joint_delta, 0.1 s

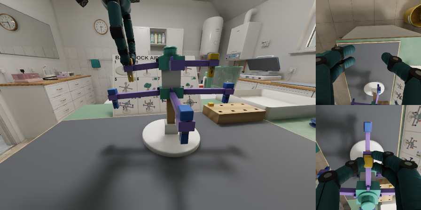R joints 119 30 -81 75 108 -96 73, 477 18 230, 2 -9 -100, 100 -6 2, 10, tips 0 -14 145, 12 13 146, -12 12 146. L joints 120 90 -86 94 -67 103 26, 433 376 311, 0 0 -100, 100 -9 0, 46, tips 0 32 145, 12 -31 147, -12 -31 146. Torso joints 470. Base. Head -9 20. Camera 199 -14 211, 93 -14 -34, -15 -99 0

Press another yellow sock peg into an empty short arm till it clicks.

R496495496500496503502490t500521489i500482492m500483493 L501500501498500501499500t500501500i500500500m500500500 B500500500
